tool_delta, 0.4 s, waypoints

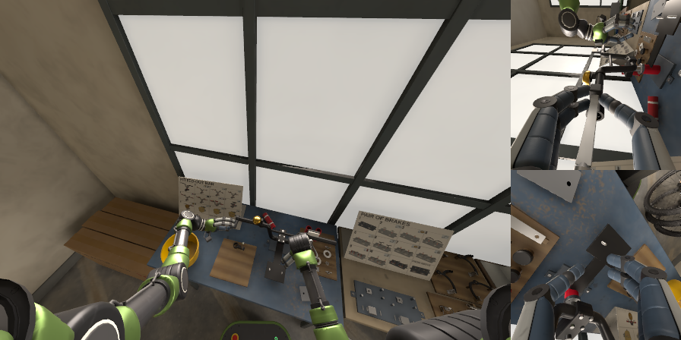R 168 901 290, -28 96 -9, -81 -29 -50, 32, tips 0 -25 145, 12 24 147, -12 24 147. L -113 806 432, 100 -9 0, 9 99 5, 10, tips 0 13 144, 12 -15 146, -12 -13 146. Base. Camera 1820, 0 69 72, 100 0 0

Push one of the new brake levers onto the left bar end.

R500500500500500500501t500500500i500500500m500501500 L503500511500501500490t500480491i500520491m500522489 B500500500
